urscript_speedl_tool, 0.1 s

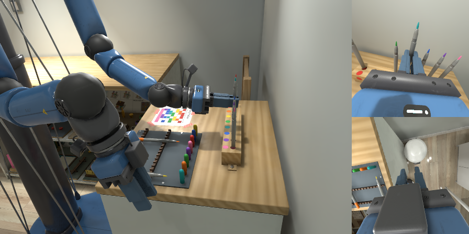R -89 360 351, 33 94 -7, -22 0 -97, 24. L 145 336 686, 99 12 -12, -12 0 -99, 10. Base. Camera 1273, -4 48 88, 100 9 0

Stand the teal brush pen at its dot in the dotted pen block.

speedl(in_tool([0.000, 0.000, 0.000, 0.00, 0.00, 0.00]), a=5) # right
rq_move(189) # right
speedl(in_tool([-0.022, 0.000, 0.003, 0.00, 0.00, 0.00]), a=5) # left
rq_move(255) # left
set_base([0.000, 0.000, 0.00])
